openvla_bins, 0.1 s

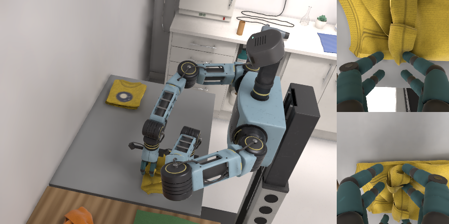R -81 238 1436, -10 78 62, 17 -60 78, 30, tips 19 -23 131, 19 23 131, -19 23 131, -19 -23 131. L 59 263 1429, -10 78 62, 17 -60 78, 30, tips 19 23 131, 19 -23 131, -19 -23 131, -19 23 131. Base. Camera 1152, 10 -76 -64

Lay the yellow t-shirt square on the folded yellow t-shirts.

128 129 127 125 128 128 83 128 126 128 128 130 128 128 130 128 128 126 128 128 129 127 128 128 128 82 128 130 128 128 126 128 128 126 128 128 129 128 128 128 128
